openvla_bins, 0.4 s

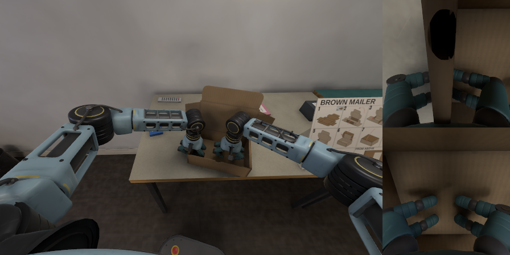R 167 136 645, 0 69 72, -97 -19 18, 26, tips 19 -21 109, 19 21 109, -19 21 109, -19 -21 109. L 2 124 655, -5 68 73, 96 22 -14, 4, tips 19 10 108, 19 -10 107, -19 -10 107, -19 10 107. Base. Camera 554, 0 -70 -72

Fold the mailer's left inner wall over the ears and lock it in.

128 128 128 128 128 128 64 128 129 128 128 128 128 128 128 129 128 128 128 128 120 120 126 131 126 17 128 132 129 128 121 131 128 122 131 128 134 130 128 128 128
